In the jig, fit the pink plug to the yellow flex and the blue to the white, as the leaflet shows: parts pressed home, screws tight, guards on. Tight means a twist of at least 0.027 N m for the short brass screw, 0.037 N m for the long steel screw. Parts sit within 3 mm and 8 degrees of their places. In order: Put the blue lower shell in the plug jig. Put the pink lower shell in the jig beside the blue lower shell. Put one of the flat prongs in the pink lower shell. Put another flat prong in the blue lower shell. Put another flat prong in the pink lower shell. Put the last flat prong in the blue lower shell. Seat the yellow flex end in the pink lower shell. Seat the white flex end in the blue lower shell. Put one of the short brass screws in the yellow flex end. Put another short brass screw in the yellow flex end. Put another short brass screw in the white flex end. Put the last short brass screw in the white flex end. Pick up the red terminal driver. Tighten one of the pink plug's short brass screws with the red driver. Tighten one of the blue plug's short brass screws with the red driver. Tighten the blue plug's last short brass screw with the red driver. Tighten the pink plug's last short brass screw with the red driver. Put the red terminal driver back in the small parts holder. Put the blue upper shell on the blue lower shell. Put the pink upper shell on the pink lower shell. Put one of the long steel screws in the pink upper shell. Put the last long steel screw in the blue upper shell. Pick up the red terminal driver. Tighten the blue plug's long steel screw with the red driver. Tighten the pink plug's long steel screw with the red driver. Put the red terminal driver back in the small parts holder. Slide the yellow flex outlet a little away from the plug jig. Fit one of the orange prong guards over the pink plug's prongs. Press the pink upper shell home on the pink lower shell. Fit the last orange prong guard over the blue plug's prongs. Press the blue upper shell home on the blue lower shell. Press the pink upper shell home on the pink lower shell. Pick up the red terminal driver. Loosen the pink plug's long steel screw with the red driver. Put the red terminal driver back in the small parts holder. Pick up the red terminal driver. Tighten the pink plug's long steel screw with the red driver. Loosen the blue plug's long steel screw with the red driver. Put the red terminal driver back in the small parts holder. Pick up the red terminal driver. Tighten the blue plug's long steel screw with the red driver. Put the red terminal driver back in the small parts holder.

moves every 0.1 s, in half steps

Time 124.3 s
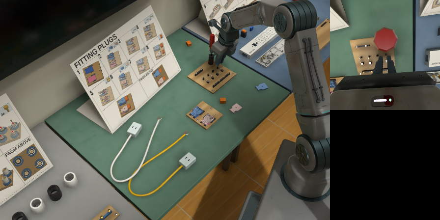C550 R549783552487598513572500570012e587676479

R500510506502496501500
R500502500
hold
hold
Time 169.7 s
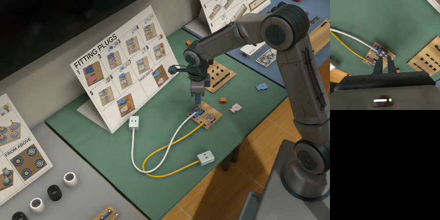C550 R525780499506600500515499599013e573665456

R531500546498608493500
R531500546498608493500
R529500545496608494500
R529500545493608496500
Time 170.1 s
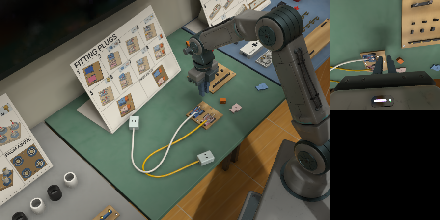C550 R532780508507599491580500560013e571667459

R527500545493608496500
R527500545494608498500
R525500544494608500500e509510524
R527500547494608500500
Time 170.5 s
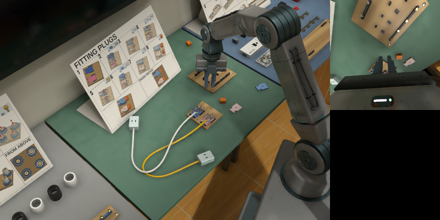C550 R537780518497599484599501487013e571670463

R523506545493602502500
R520512540495592503500
R515518532497572503500
R510524520497546501500
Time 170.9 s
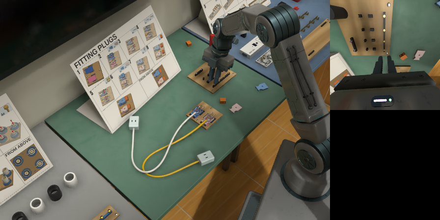C550 R541782525487598485578501437013e572672467

R505522510497522501500
hold
hold
hold
hold
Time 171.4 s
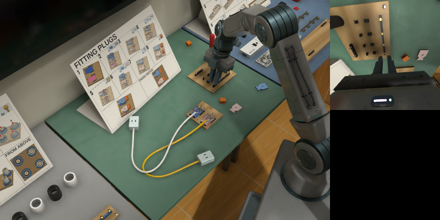C550 R542785526485598486571500430013e572673469

hold
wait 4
R500508500
R500516500
R500518500
